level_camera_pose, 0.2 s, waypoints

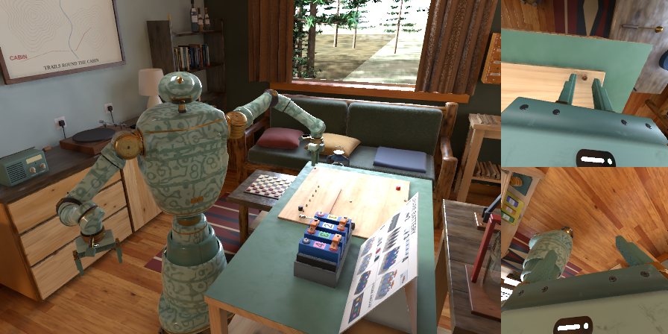R -518 754 890, -5 100 8, -87 0 -49, 110. L 342 752 1704, 0 100 -1, 56 1 83, 30. Base. Camera 802, -1 41 91, 100 2 0
R371689472495600508413500451110 L586688676500600499556501583030 B500500500

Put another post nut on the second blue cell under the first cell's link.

L586689676500600499558501581030
